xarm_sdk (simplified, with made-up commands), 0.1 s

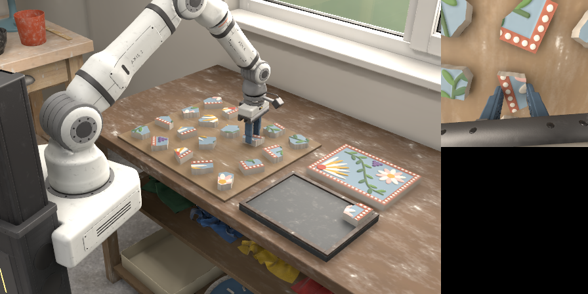R 618 -203 39, 0 0 -100, -100 10 0, 35. Base. Camera -743 -824 873, 76 41 -51, 48 -88 1
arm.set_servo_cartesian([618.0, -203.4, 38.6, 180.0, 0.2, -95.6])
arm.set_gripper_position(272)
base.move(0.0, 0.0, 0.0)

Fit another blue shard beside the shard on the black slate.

arm.set_servo_cartesian([614.5, -209.2, 61.0, 180.0, 0.2, -95.9])
arm.set_gripper_position(190)
